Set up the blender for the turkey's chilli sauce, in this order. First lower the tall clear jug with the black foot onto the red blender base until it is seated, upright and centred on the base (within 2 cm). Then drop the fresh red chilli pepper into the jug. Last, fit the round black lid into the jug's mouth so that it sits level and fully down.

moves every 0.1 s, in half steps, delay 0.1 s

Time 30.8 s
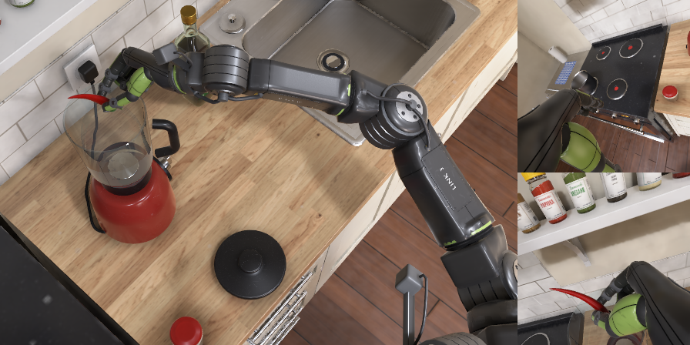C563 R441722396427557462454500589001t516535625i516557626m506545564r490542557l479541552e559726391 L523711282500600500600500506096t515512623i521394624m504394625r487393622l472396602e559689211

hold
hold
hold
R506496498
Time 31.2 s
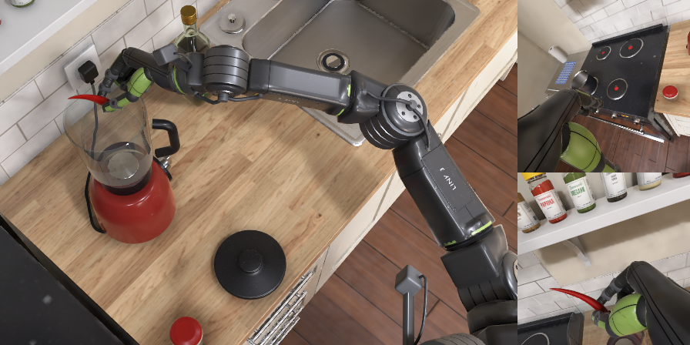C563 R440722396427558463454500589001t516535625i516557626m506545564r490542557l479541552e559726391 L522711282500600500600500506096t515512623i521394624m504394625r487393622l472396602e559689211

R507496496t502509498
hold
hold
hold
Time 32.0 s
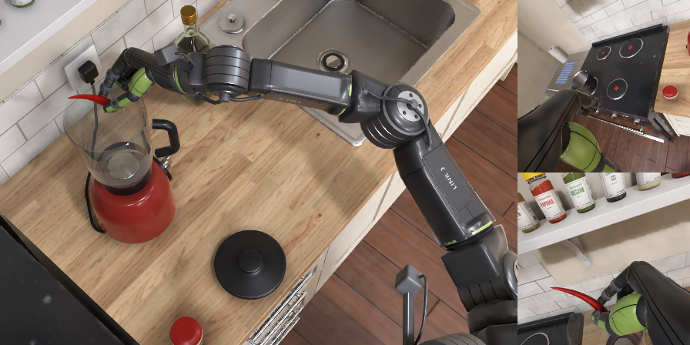C563 R441722396427558463454500589003t516534625i516559627m506545564r490542557l479541552e559726391 L522711282500600500600500506096t515512623i521394624m504394625r487393622l472396602e559689211

Rt500490499i499511499m500500502r500500502l500499502
Rt500487499i499514499m500498504r500500503
Rt499491499i499510499m500499503r500500504l500499505
Rm500498505r500498506
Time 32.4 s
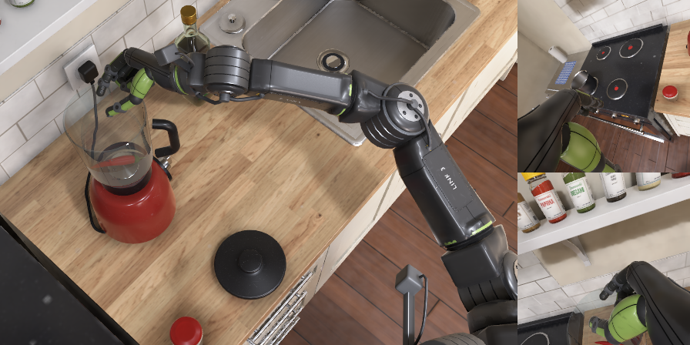C563 R441722396427558463454500589019t516523624i515570625m506544567r490542560l478540554e559726391 L523711282500600500600500506096t515512623i521394624m504394625r487393622l472396602e559689211

Rm500500506r500498504l500500503
Rm500500506r500498503l500500502
Rm500500502r500500502
Ri500499500m500501502
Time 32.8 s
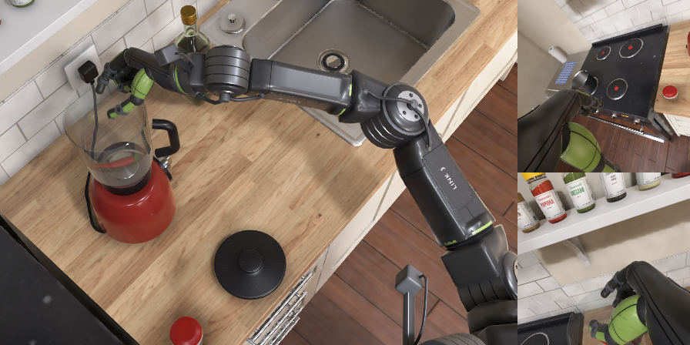C563 R441722396427558463454500589022t515521624i515573625m506543573r490540565l478540558e559726391 L523711282500600500600500506096t515512623i521394624m504394625r487393622l472396602e559689211

Rr500500501l501500501
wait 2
R513496503500498500500t500488500i500513500l500499501
R527498507t500486500i500515500
R549502514501496498500
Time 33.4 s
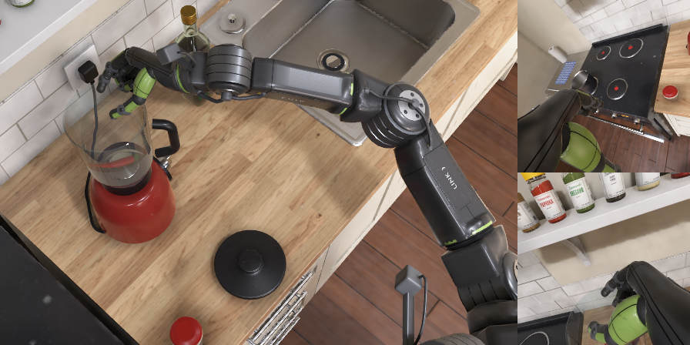C563 R442722396428558462453500588031t515516624i515579625m506544575r490540566l479539559e560726392 L522711282500600500600500506096t515512623i521394624m504394625r487393622l472396602e559689211

R567506518503492495500t500494500
R584516519503490495500
R593526515503488495500
R593536507503486495500
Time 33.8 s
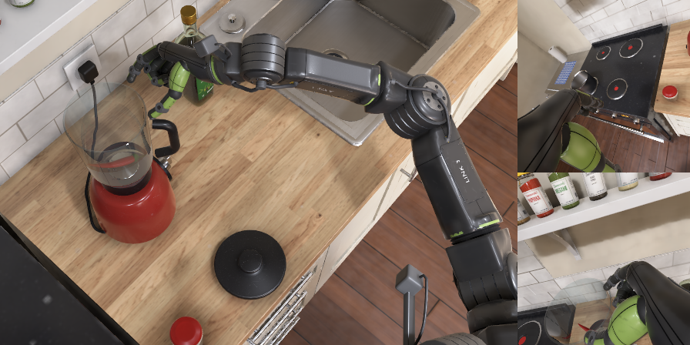C563 R457725401431560460449499586044t515506624i515587625m506544575r490540566l478539560e570731399 L523711282500600500600500506096t515512623i521394624m504394625r487393622l472396602e559689211

R590544497505486495500
R583554486504488493500
R577562478504488493500
R571568471504486493500
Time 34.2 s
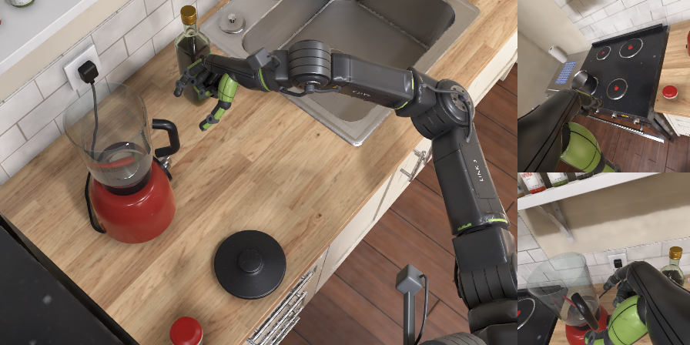C563 R476735401437564456442499581044t515506624i515587625m506544575r490540566l478539560e585745406 L523711282500600500600500506096t515512623i521394624m504394625r487393622l472396602e559689211

R567570466505486495500
R560572461503486495500e554562500
R555576459502486493500e553554496
R552578455504488493500e552550493
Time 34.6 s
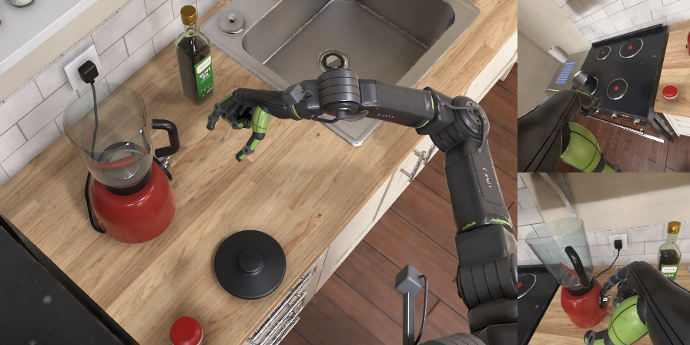C563 R490751394444568453435498576044t515506624i515587625m506544575r490540566l478539560e597760407 L523711282500600500600500506096t515512623i521394624m504394625r487393622l472396602e559689211

R547578452505488495500
R541578450505486495500
R538580449504486493500
R533580446504488493500
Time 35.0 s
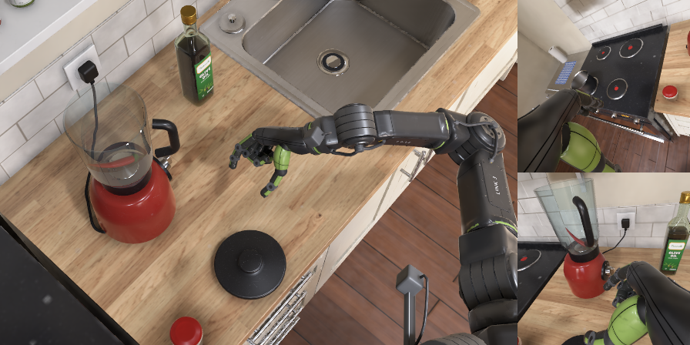C563 R500769384451572451428498569044t515506624i515587625m506544575r490540566l478539560e608770405 L523711282500600500600500506096t515512623i521394624m504394625r487393622l472396602e559689211

R531580444503488495500
R524572450503488495500e532516489
R520560458503490495500e520514491
R512542468503494497500e508520492
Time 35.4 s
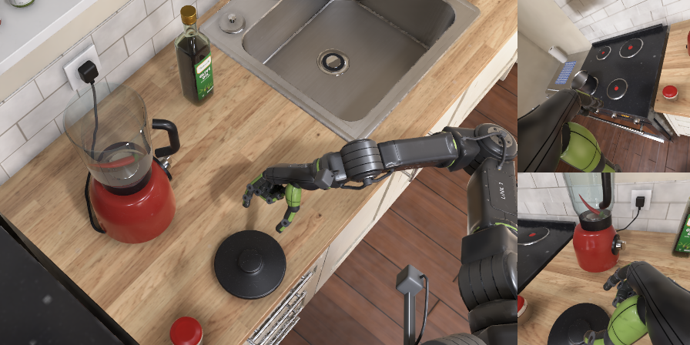C563 R506786374459576449422500563044t515506624i515587625m506544575r490540566l478539560e615776402 L523711282500600500600500506096t515512623i521394624m504394625r487393622l472396602e559689211

R507526478502496499500e504520493
R503510489e501510496
hold
R501498498
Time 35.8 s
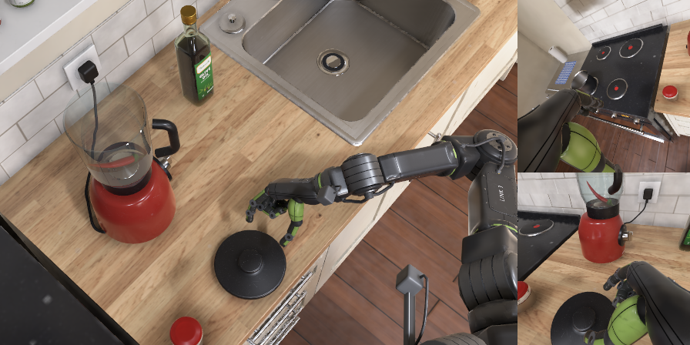C563 R507792370460576449421500561044t515506624i515587625m506544575r490540566l478539560e617779401 L523711282500600500600500506096t515512623i521394624m504394625r487393622l472396602e559689211

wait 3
R499498498
hold
R499498498
hold
hold
R496504493
R491510488
R484522479
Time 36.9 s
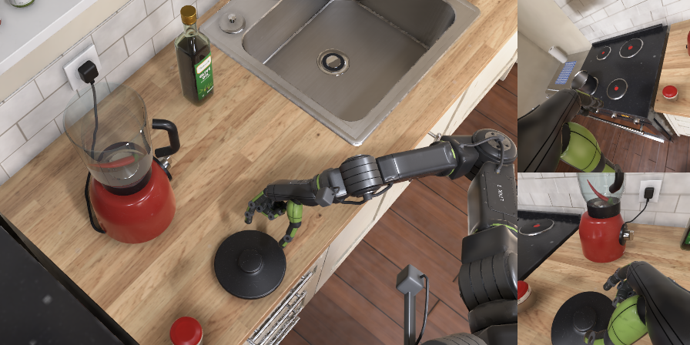C563 R506793370461576449421500561044t515506624i515587625m506544575r490540566l478539560e616779401 L523711282500600500600500506096t515512623i521394624m504394625r487393622l472396602e559689211

R478534471
R475544469
R478548473500500500500
R484548479
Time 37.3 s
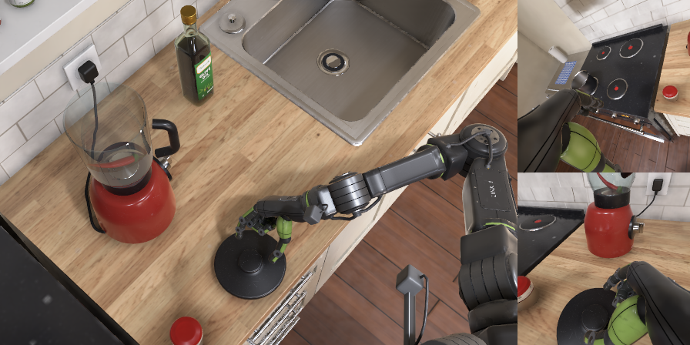C563 R502801364461577449421500561044t515506624i515587625m506544575r490540566l478539560e611777403 L523711282500600500600500506096t515512623i521394624m504394625r487393622l472396602e559689211

R493542487e488492503
R498532494
R501522498
R501514498
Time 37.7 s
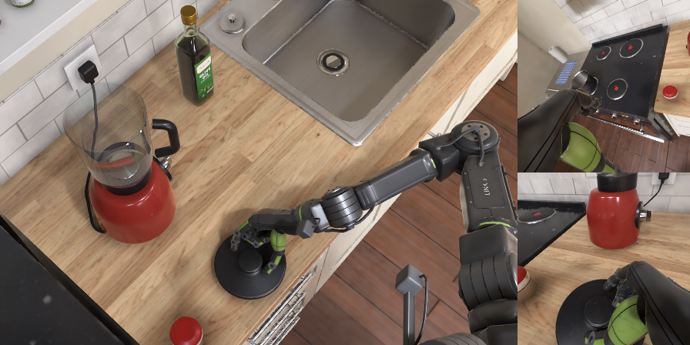C563 R500810362461577449421500561044t515506624i515587625m506544575r490540566l478539560e608775404 L523711282500600500600500506096t515512623i521394624m504394625r487393622l472396602e559689211

R501506498
R501500498
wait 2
R501500498t500508500i500493500
Rt500514500i500487500
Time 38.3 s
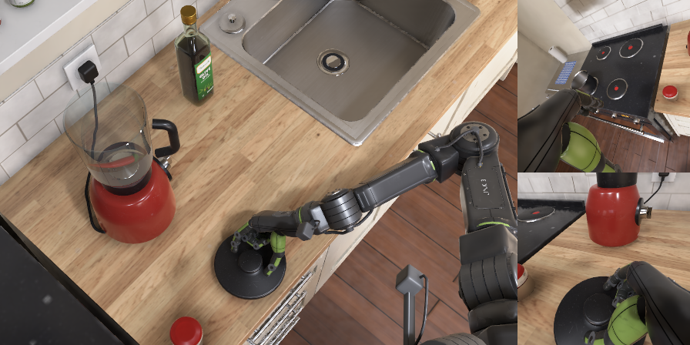C563 R500812362461576449421500561044t515506624i515587625m506544575r490540566l478539560e608776404 L523711282500600500600500506096t515512623i521394624m504394625r487393622l472396602e559689211

Ri500488500
Rt500510500i500488500
Rt501505499i501493499m500500499
Rt502521496i503477495m500500497r500500497l501501498
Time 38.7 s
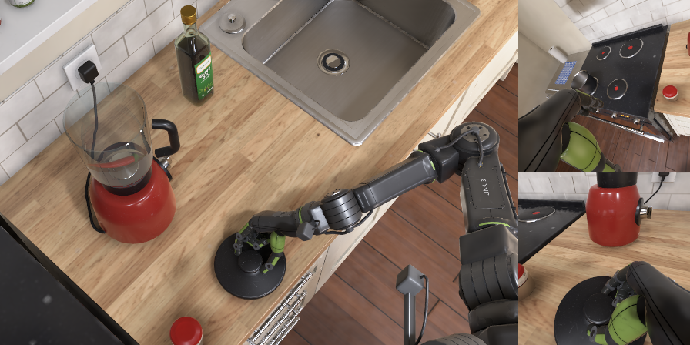C563 R500812362461576449421500561030t515516625i515577626m506544574r490540566l478539560e608776404 L523711282500600500600500506096t515512623i521394624m504394625r487393622l472396602e559689211

Rt503536489i505464488
Rt503541487i505461486m500500497r500500497l501501497
Rt503543485i505459484m500500497r500500497l501500497
Rm500500497r500500497
Rt504542485m500500497r500500497l500500498
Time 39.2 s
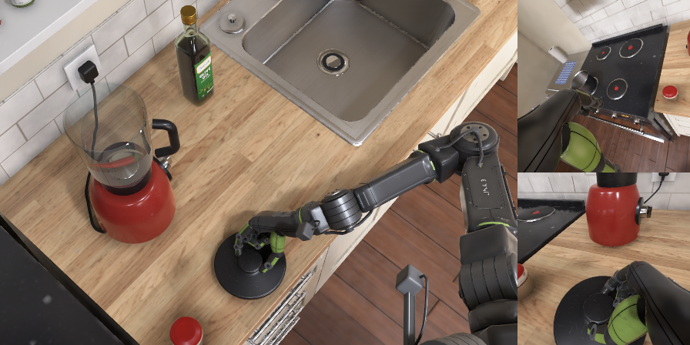C563 R500812362461576449421500561028t515517624i515576625m506544571r490540563l479540556e608776404 L523711282500600500600500506096t515512623i521394624m504394625r487393622l472396602e559689211

Rm500500497r500500497l500500498
R499494498
R499486498t503534489i504464488m500500497r500501497l500501498
R499470498500502500500t502526494i503472493m500500497l500501498
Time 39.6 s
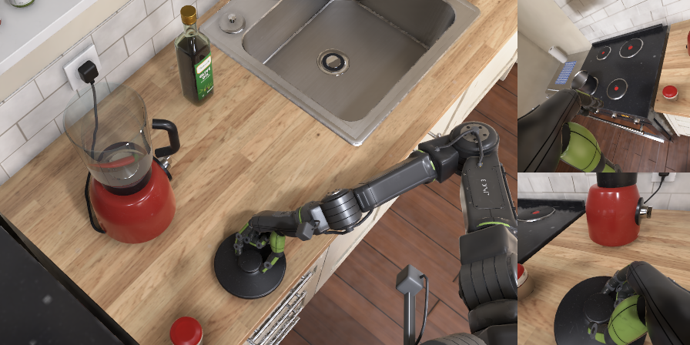C563 R500811362461577449421500561027t515518624i514576625m506544567r490540559l479540554e608776404 L523711282500600500600500506096t515512623i521394624m504394625r487393622l472396602e559689211

R498452501500504500500t501522495i504477495r500501498l500501498
R493430504500508500500t501520496i504479496m500501497r500501498l500501498
R489412507502512499500t502522495i504477495
R488400509502516499500t502527494i504473493m500501499r499502499
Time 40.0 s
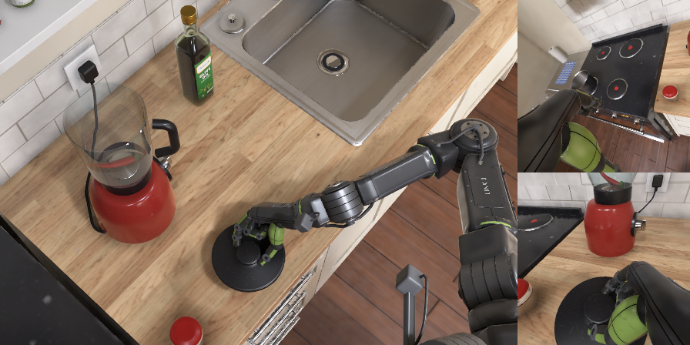C563 R498800363459577451424500565029t515517624i515576625m506545563r490541556l478541551e607774404 L523711282500600500600500506096t515512623i521394624m504394625r487393622l472396602e559689211

R489394511500518500500t503531492i504469491
R489392513500520500500t503535490i505465489
R489390513500520500500t504538488i506461486
R490390515500520500500t504542485i505458483
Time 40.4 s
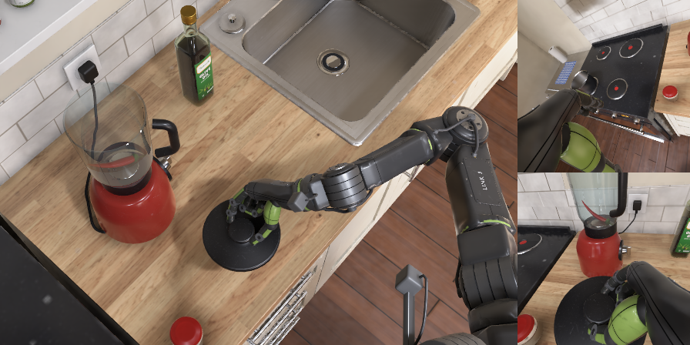C563 R495777366452577457433500575028t514517624i517576626m506545562r490543556l478542551e599767406 L523711282500600500600500506096t515512623i521394624m504394625r487393622l472396602e559689211

R488390516500518500500t505542485
R486392518502518499500i507459484
R485392521502520499500
R483394523500520500500
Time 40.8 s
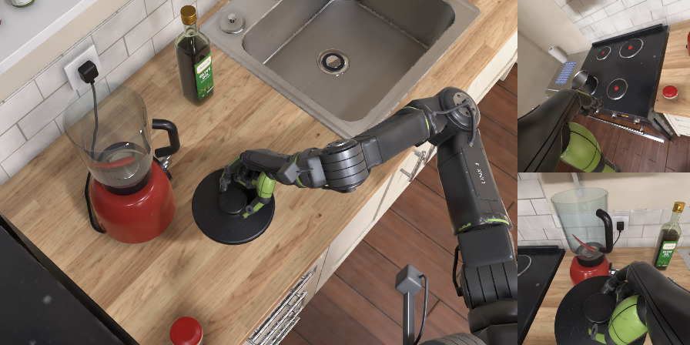C563 R492754370447577464444500583028t514518624i517576626m506545563r490543556l478542551e590752407 L523711282500600500600500506096t515512623i521394624m504394625r487393622l472396602e559689211

R480394526501520502500e469428485
R475398529502520501500
R467404533502518499500t507541485i504458483
R456410538501518502500
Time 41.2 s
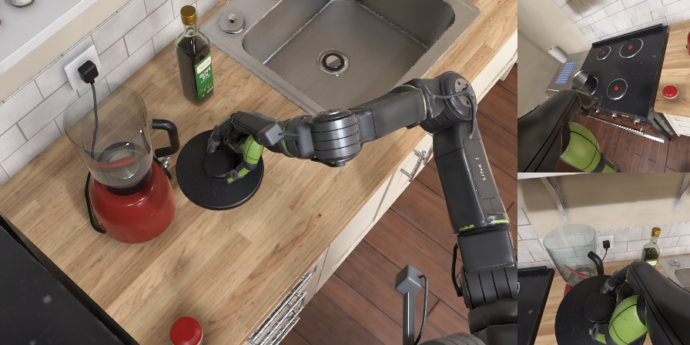C563 R487733377442577472457500590028t513518624i517576626m506545563r490543556l478542551e583735404 L523711282500600500600500506096t515512623i521394624m504394625r487393622l472396602e559689211

R445424543501520502500
R434444548502520501500
R428464550502520501500
R430484547501518502500e448472466
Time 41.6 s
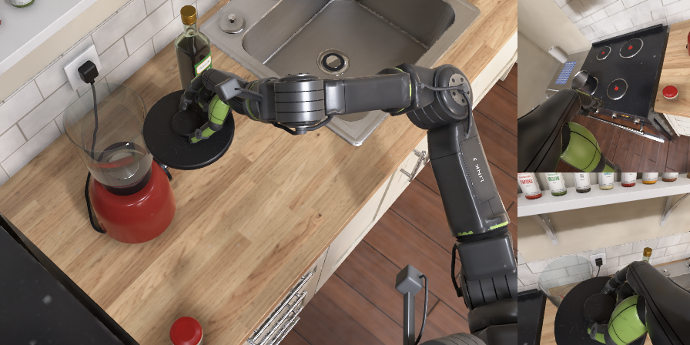C563 R473718386439577480470500595028t515518624i515576625m506545563r490543556l478542551e576720397 L523711282500600500600500506096t515512623i521394624m504394625r487393622l472396602e559689211

R438498539501516502500e449484470
R456504528502512501500
R474504517502508501500
R489502507
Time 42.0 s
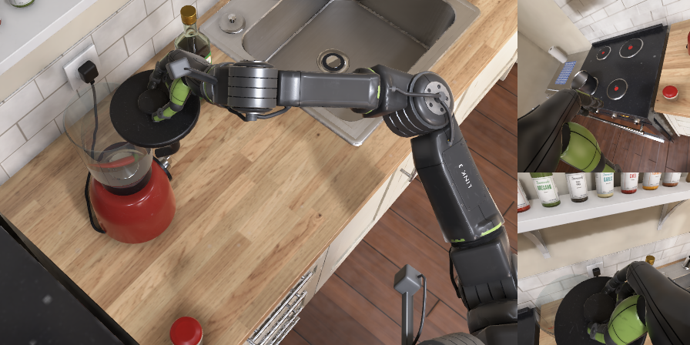C563 R460718394438577487479500598028t515518624i514576625m506545563r490543556l478542551e566715390 L522711282500600500600500506096t515512623i521394624m504394625r487393622l472396602e559689211

hold
hold
R504498499
hold
hold
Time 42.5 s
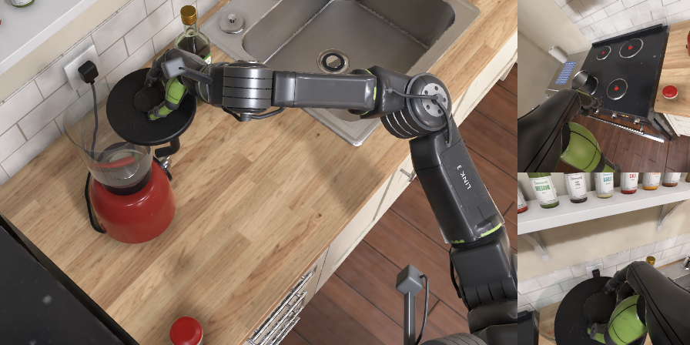C563 R459719395437577487480500598028t515518624i514576625m506545563r490543556l478542551e565715389 L523711282500600500600500506096t515512623i521394624m504394625r487393622l472396602e559689211

hold
R505496497
hold
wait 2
R497496497
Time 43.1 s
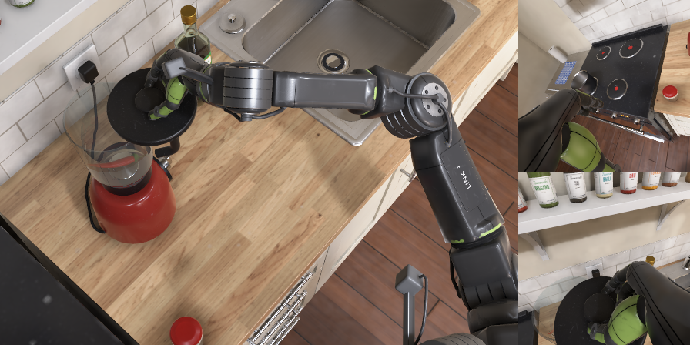C563 R460719395437577487480500598028t515518624i514576625m506545563r490543556l478542551e565715389 L523711282500600500600500506096t515512623i521394624m504394625r487393622l472396602e559689211

R489496497
R479496497
R468498498499500502500
R460498498
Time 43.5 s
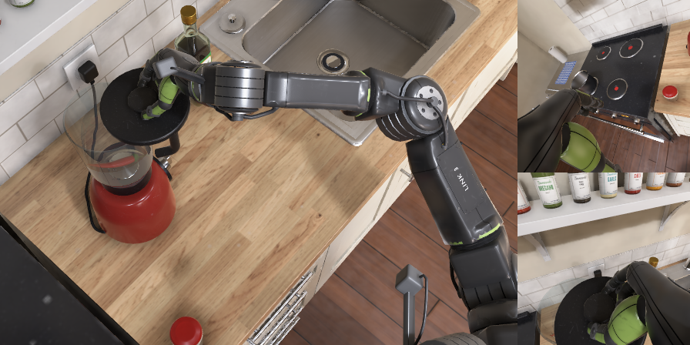C563 R456719395437577487480500598028t515518624i514576625m506545563r490543556l478542551e563714387 L523711282500600500600500506096t515512623i521394624m504394625r487393622l472396602e559689211

R454498500
R452496498501500502500
R454496498501500504500
R462498498
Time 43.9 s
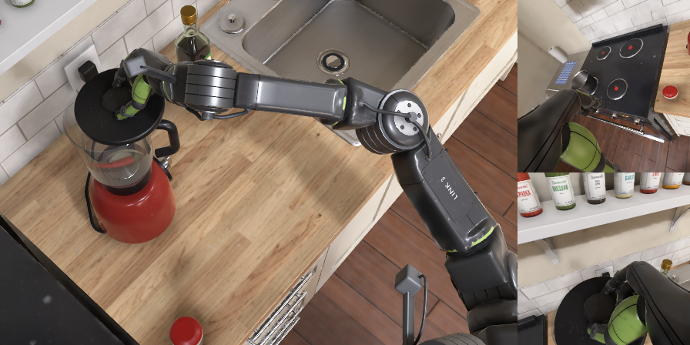C563 R445720395436576486480501598028t515518624i514576625m506545563r490543556l478542551e554713380 L522711282500600500600500506096t515512623i521394624m504394625r487393622l472396602e559689211

R473500499
R485504500501502502500
R495508497
R501510498
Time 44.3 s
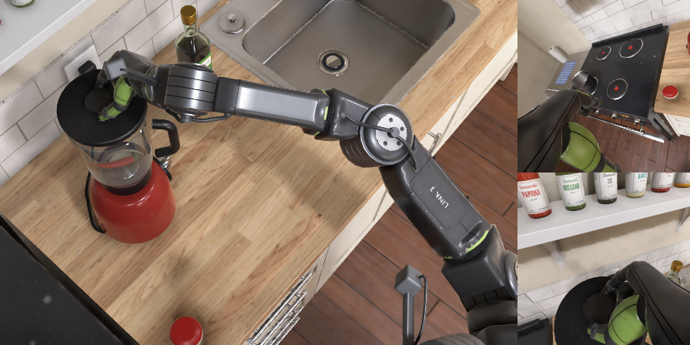C563 R439721395435575487480501598028t515518624i514576625m506545563r490543556l478542551e548713375 L522711282500600500600500506096t515512623i521394624m504394625r487393622l472396602e559689211

R504512499e498514509
R503512497
R503514497
R503512497
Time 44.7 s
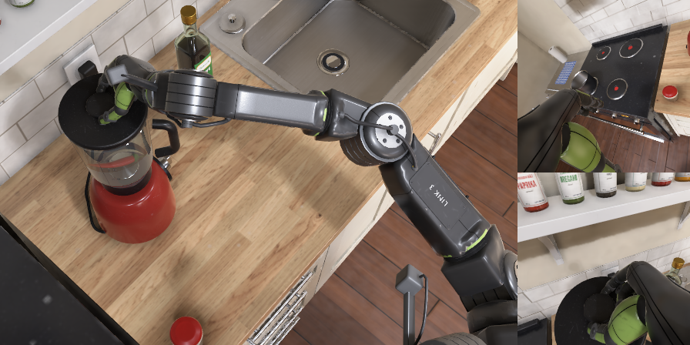C563 R439724395435575487481501598028t515518624i514576625m506545563r490543556l478542551e548715376 L523711282500600500600500506096t515512623i521394624m504394625r487393622l472396602e559689211

R504508499t503541485
R503504497
R503502497
hold
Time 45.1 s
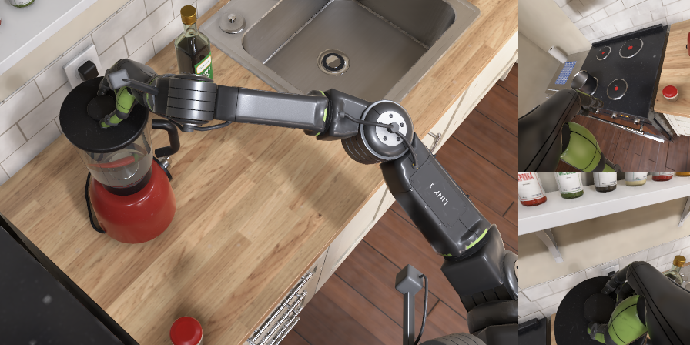C563 R439726395435575487481500598028t515518624i515576625m506545563r490543556l478542551e549716378 L523711282500600500600500506096t515512623i521394624m504394625r487393622l472396602e559689211

hold
R501498498t502532491i505467490
R501494498t500511498i501488498
Rt500499500i499501500
Rt500497500i498503500
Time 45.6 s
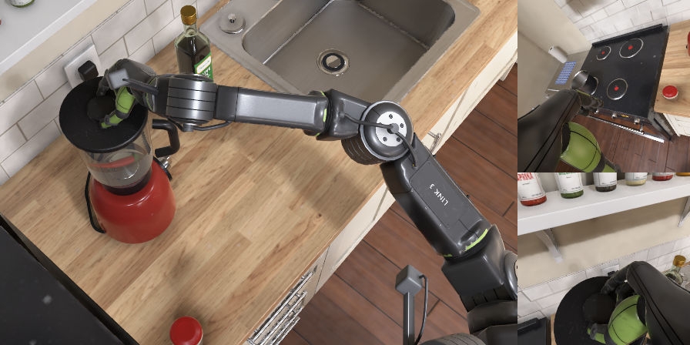C563 R439726395435575487481501598029t515517624i516576626m506545563r490543556l478542551e549716377 L523711282500600500600500506096t515512623i521394624m504394625r487393622l472396602e559689211

Rt501496500i500505500
Rt501488500i501512500m500499505r500499504l500499504
Rt500490500m500498507r500499503l500499503
Rt500495500i501504500m500499508r500498507l501498506
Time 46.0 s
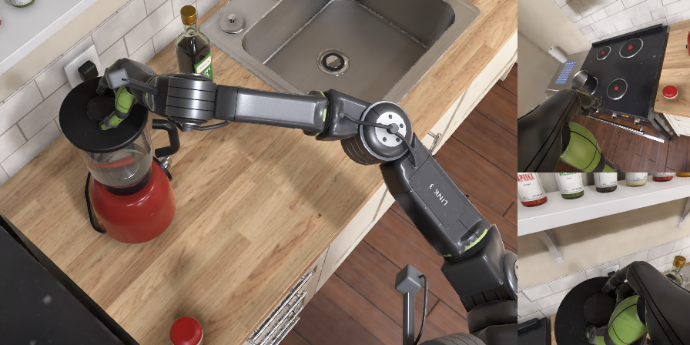C563 R439726395435575487481501598038t515511624i515583626m506545564r490542556l478541551e549716377 L523711282500600500600500506096t515512623i521394624m504394625r487393622l472396602e559689211

Ri500499500m500500506r500499504l500500503
Rt500502500m500500505l500500503
Ri500499500r500500502l500500502
Rr500500502
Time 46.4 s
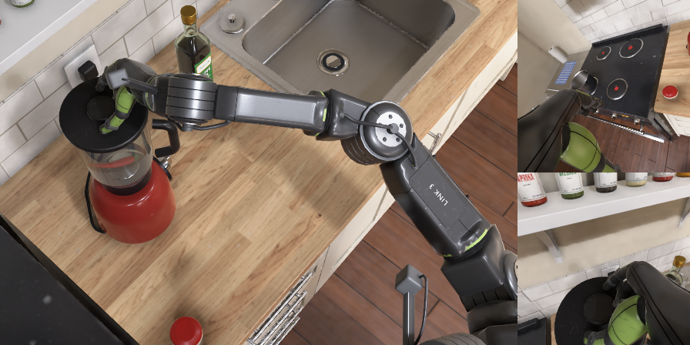C563 R439726395435575487481501598044t515506624i515587626m506544573r490541562l478540557e549716377 L523711282500600500600500506096t515512623i521394624m504394625r487393622l472396602e559689211

Rr500500502
Rr500500502l501500501
R503496497t500494500i500506500
R505490497t500488500i500512500
R507482496l500499501
R516474492
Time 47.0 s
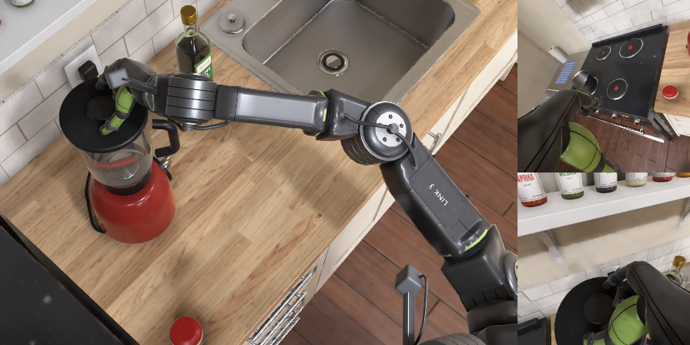C563 R439726395435575487481500598052t515501624i515593626m506543574r490541566l479540559e549716377 L522711282500600500600500506096t515512623i521394624m504394625r487393622l472396602e559689211

R527468487
R544466480498500501500
R561468472
R574470468e551494538
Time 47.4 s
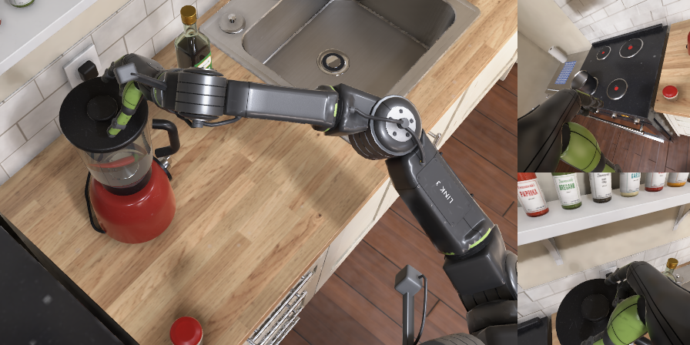C563 R444720392435575487481501598061t515495624i515599625m506543574r490540566l478539560e553713379 L522711282500600500600500506096t515512623i521394624m504394625r487393622l472396602e559689211

R578474465e551500536
R572478467e545500530
R562482469e537500521
R546486478
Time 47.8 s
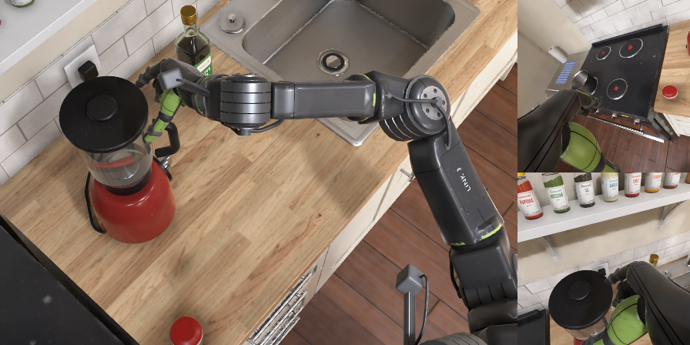C563 R460714386435574487481500598061t515495624i515599626m506543574r490540566l478539560e564712386 L523711282500600500600500506096t515512623i521394624m504394625r487393622l472396602e559689211

R529490486499498498500
R514494492
hold
hold
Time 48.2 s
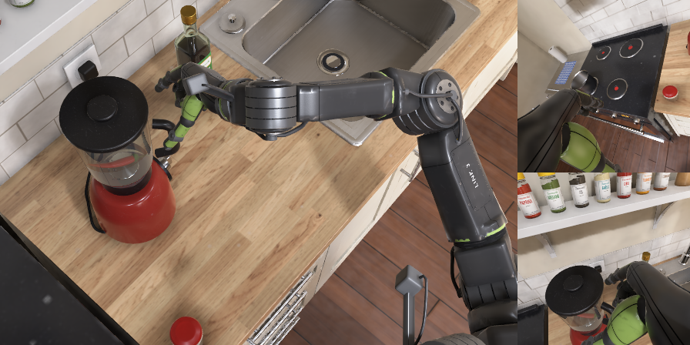C563 R466712383435575486480501598061t515495624i515599626m506543574r490540566l478539560e568712389 L523711282500600500600500506096t515512623i521394624m504394625r487393622l472396602e559689211

hold
R503496497
hold
hold
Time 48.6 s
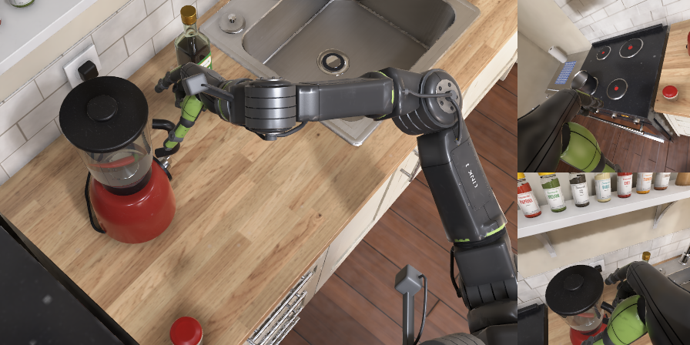C563 R466712383435575486480501598061t515495624i515599626m506543574r490540566l478539560e568712389 L522711282500600500600500506096t515512623i521394624m504394625r487393622l472396602e559689211

hold
hold
hold
hold
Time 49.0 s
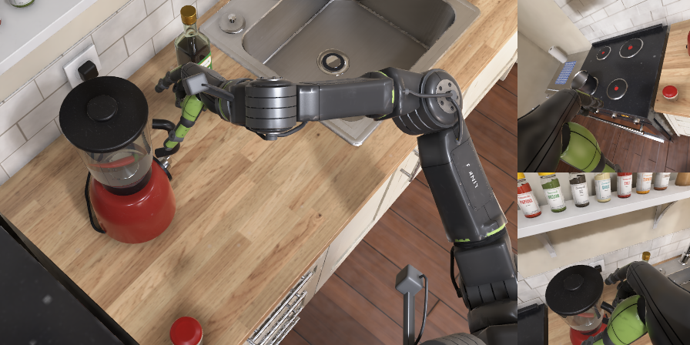C563 R466712383435575486480501598061t515495624i515599626m506543574r490540566l478539560e568712389 L523711282500600500600500506096t515512623i521394624m504394625r487393622l472396602e559689211

done
